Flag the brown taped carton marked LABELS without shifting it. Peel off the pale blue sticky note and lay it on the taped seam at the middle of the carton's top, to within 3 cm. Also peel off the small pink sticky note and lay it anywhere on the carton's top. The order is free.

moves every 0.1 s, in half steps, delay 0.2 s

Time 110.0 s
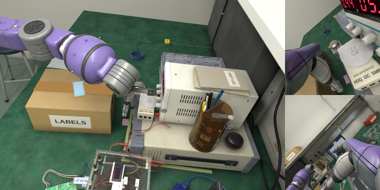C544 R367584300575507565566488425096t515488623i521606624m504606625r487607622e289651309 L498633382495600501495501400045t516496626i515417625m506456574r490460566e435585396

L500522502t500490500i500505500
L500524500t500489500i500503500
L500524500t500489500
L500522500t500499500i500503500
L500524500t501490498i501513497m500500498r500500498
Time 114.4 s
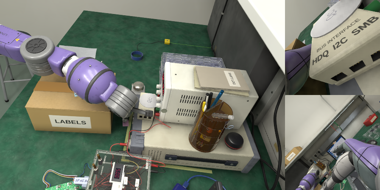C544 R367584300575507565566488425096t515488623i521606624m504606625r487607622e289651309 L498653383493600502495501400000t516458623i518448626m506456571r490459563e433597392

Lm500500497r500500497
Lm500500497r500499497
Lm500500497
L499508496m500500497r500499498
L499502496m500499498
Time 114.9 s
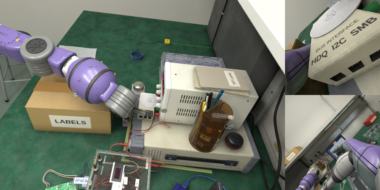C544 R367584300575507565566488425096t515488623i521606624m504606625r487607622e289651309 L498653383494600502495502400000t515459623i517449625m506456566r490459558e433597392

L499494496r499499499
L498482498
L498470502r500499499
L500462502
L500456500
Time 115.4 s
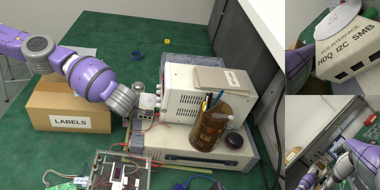C544 R367584300575507565566488425096t515488623i521606624m504606625r487607622e289651309 L498651383493600502495501400000t515459623i517449625m506455563r489457556e434596393

L500450498e501468506
L500446500e499466504
L500440502t500495499i501508498m500499499r500499500e496464501
L500434500t500499500i501504499m500500501r500500501e494468497
L500438500m500501503r500501503e493474493
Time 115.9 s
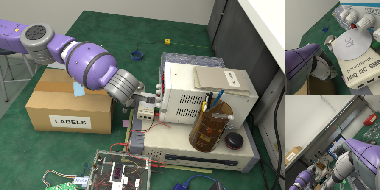C544 R367584300575507565566488425096t515488623i521606624m504606625r487607622e289652309 L498638383493600501495501400000t515459623i517449625m506455563r490457555e435588395

L500450500m500501504r500502504e492482488
L500470500e493488493
Lm500500502e496496497
L500502500r500500501
L500500498
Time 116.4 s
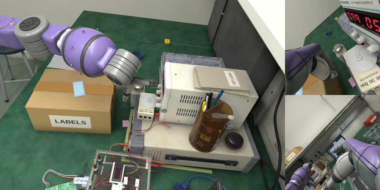C544 R367584300575507565566488425096t515488623i521606624m504606625r487607622e289651309 L497626383493600501495501400000t515460624i517449626m506456567r490458559e434582393

Lt500498499
hold
L500504500i500503499
L503516496501498496500t500503499i500497500m500500502r500501502
L505528495501498492500t500511500i499487501m500501505r500501504
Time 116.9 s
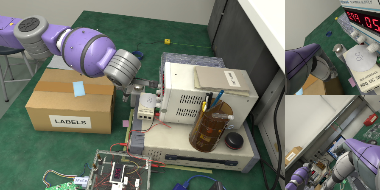C544 R367584300575507565566488425096t515488623i521606624m504606625r487607622e289652309 L498626383493600501495501400000t515461624i517449625m506456568r490458560e434582393

L505536493502496490500t500516500i498480501m500500506r500501505
L505538493502496490500t500513501i498479501m500500504
L503538494503498492500i499490499m500500502r500500502
L503538496
L500538498500498498500
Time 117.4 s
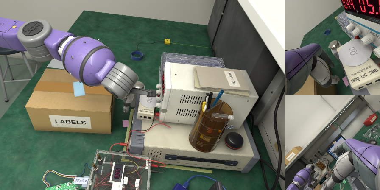C544 R367584300575507565566488425096t515488623i521606624m504606625r487607622e289652309 L499634381500600503497503400019t515477624i515429627m506456574r490460565e434585394

L500536498t500499500
L500536500t500499500
L500536500
L500538500
L500534500
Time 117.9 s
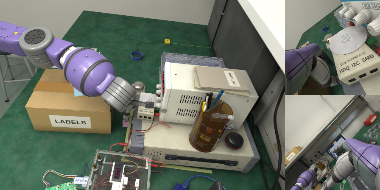C544 R367584300575507565566488425096t515488623i521606624m504606625r487607622e289652309 L499644381501600504498504400020t515477624i515429626m506457574r490460566e434590393

L500530500
L500524500
L500518500
L500516500
L500516500
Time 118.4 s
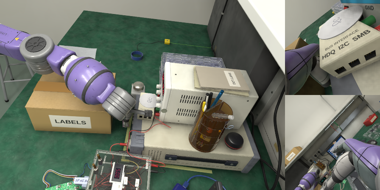C544 R367584300575507565566488425096t515488623i521606624m504606625r487607622e289652309 L499652381502600504499504400020t515477624i515429626m506457574r490460566e434595392

L500514500
L500514500
hold
hold
Lt501502501
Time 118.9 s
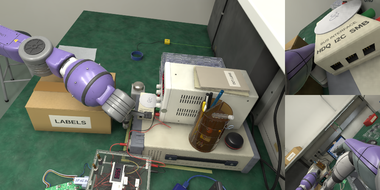C544 R367584300575507565566488425096t515488623i521606624m504606625r487607622e289652309 L499653381502600503499503400018t514476624i515429626m506457574r490460566e433597391

Lt501500501i500502500
Lt501498501i500504500
Lt501497500
Lt501497500i500504500
Lt501496500i500504500
Li500504500
Li500505500
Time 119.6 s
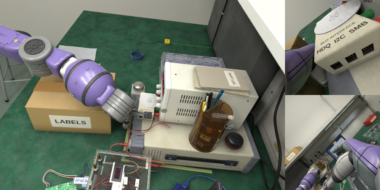C544 R367584300575507565566488425096t515488623i521606624m504606625r487607622e289652309 L499653380502600502498502400015t514474624i516433626m506457574r490460566e433597391

Lt501496500i500505500
Lt501495500i500505500
Li501506500
Lt501494500i501506500
Lt501494500i501507500
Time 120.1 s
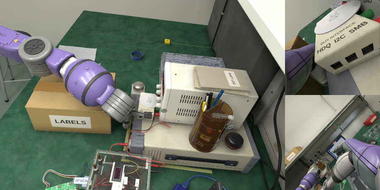C544 R367584300575507565566488425096t515488623i521606624m504606625r487607622e289652309 L499653380502600502498502400010t514473624i516440626m506457574r490460566e433597391

Lt501493500i500504500
Lt501492499i500501499
Lt501490499i500499499
hold
Lt500490499i499497500
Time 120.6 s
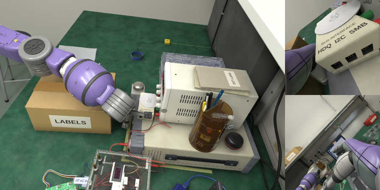C544 R366584300575507565566488425096t515488623i521606624m504606625r487607622e289652309 L499653380502600502498502400006t514472625i516447626m506457574r490460566e433596391

Lt500489498i499496500
Lt500488498
Lt500487498
hold
Lt501493498i500501500
Lt501493498i500502499
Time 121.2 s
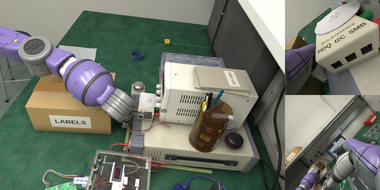C544 R367584300575507565566488425096t515488623i521606624m504606625r487607622e289652309 L499653380502600502498502400000t514467626i517450625m506457574r490460566e433596391

Li500503499m500500499r500500499
L499512506t501499499i500497500
L499510504t501508500i499487501m501500500r500501500
L499504504t500514500i498481500m500500501r500500501
L499498504t500515500i498481500
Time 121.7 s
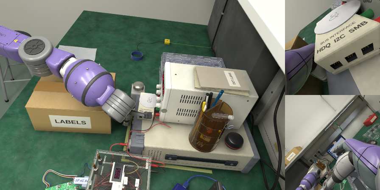C544 R367584300575507565566488425096t515488623i521606624m504606625r487607622e289652309 L499653380502600502498503400000t515462624i517450625m506457573r490460565e433597391

L500490502t500514501i498485500
L500480500t500510500i499495500
L500468500t500502500i500500501
L500460500t500498500i500502500
L500450500
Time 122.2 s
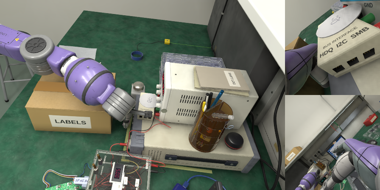C544 R367584300575507565566488425096t515488623i521606624m504606625r487607622e289652309 L499651381502600503499503400022t515479624i515427625m506456574r490460566e434595392

L500446500t500498500
L500440502
L500438502
L500444500
L498458498
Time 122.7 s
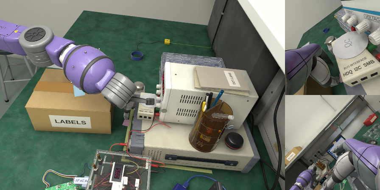C544 R367584300575507565566488425096t515488623i521606624m504606625r487607622e289652309 L499638381502600503498503400020t515477624i515429625m506457574r490460566e434588394

L500476500
hold
L500500500
hold
hold
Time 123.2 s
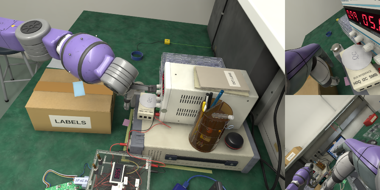C544 R367584300575507565566488425096t515488623i521606624m504606625r487607622e289652309 L499629381502600504498504400020t515477624i515429625m506457574r490460566e434584393

Lt500503501i500495501
Lt500514502i500484502
Lt500525501i500475500
Lt500528498i500476498
Lt500521497i500482497
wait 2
